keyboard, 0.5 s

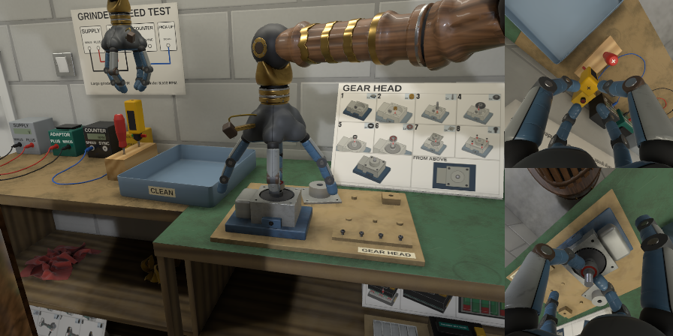R 39 294 706, 0 100 0, 13 0 99, 29, tips 0 -23 162, 116 0 177, -1 25 162, -116 0 177. L -392 120 1171, 0 100 0, -27 0 -96, 52, tips 0 36 179, 36 0 179, 0 -35 178, -35 0 179. Base. Camera 1251, -1 33 94, 100 4 0

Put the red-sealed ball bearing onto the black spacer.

R> f1 z7 thumb 0 -10 4 middle 0 12 5
